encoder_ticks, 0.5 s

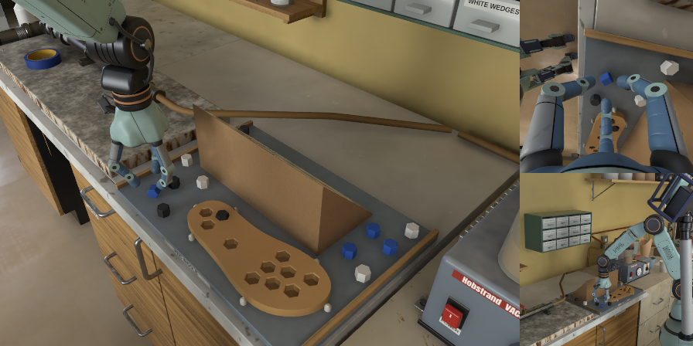R joints -10 16 113 -2 43 45, 417 71 59, 0 0 -100, 83 -55 0, 37, tips 0 -27 146, 23 13 147, -23 13 146. Torso joints 271. Base. Camera 17 -454 554, 64 46 -62, 57 -82 -2
1939,2230,3335,2023,2538,2557,37,0,-27,146,23,13,147,-23,13,146,271,0,0,2048

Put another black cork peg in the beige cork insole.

1938,2266,3345,2020,2494,2559,38,0,-27,146,23,14,146,-23,13,146,271,0,0,2048
